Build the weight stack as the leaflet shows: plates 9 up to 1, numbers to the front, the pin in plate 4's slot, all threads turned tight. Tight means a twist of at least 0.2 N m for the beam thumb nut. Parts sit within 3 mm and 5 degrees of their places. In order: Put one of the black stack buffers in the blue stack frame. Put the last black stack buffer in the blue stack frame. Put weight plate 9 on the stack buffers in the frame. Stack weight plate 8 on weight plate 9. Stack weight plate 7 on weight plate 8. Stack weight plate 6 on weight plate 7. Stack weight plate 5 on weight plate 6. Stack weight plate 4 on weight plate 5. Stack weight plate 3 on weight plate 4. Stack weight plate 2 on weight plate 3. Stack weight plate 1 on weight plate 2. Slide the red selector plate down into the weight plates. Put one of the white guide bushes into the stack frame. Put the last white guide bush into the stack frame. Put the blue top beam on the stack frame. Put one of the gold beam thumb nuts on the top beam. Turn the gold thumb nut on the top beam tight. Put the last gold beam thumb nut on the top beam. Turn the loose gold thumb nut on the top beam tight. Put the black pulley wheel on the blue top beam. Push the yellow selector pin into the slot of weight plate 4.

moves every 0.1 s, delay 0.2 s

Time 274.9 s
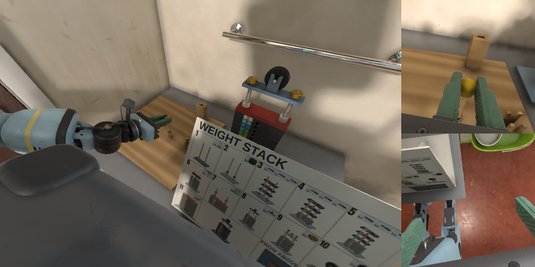C548 R584540237500600501588501453110e629521185 L470596360564531570573502432017e369548298 E527548

L528499488520527510500
L521501490517522508500
L513502493513515505500
L510500494511512503500
L510500494510511502500
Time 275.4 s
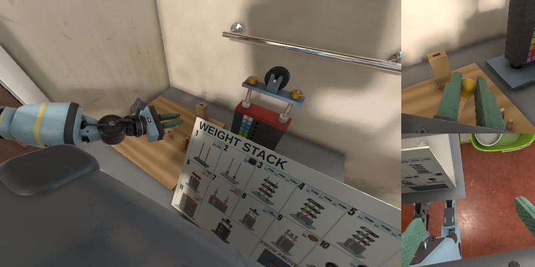C548 R584540237500600501588501453110e629521185 L484595354585525546535539415017e372549302 E527548

L510501495510511502500
L510501495510511502500
L509500495510510502500e505498507
L508500495510510501500e507495509
L508500495511510501500e509496510
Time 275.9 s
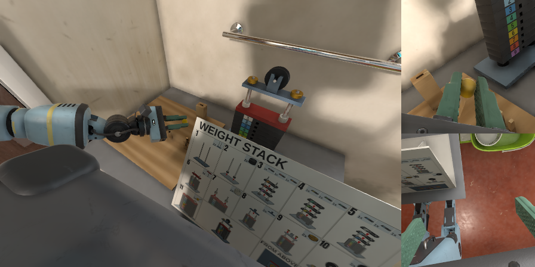C548 R584540237500600501588501453110e629521185 L488595351592522534518554418017e375551305 E527548

L509502494510510502500e509496510
L512501493515514501500e513495514
L517500489523521499500
L521502487528524497500
L522502485529525495500
